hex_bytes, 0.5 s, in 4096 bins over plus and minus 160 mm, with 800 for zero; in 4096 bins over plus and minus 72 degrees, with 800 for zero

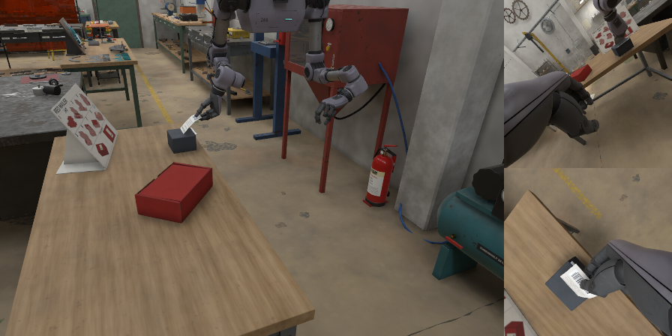R -243 523 1555, -79 50 -35, 35 84 42, 0, tips 15 39 124, 21 53 125, 5 49 125, -12 42 58, -28 39 53. L 324 523 1501, -30 94 -16, 84 34 43, 30, tips 15 -24 125, 23 -70 125, 5 -69 125, -11 -40 66, -27 -38 60. Base. Camera 1447, 1 45 89, 100 -1 0

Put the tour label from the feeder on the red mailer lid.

83172876B800800800FFF800800800800800800800800800800800800800800800800800800800800800AED800800800800800800800800800800800800800800800800800800
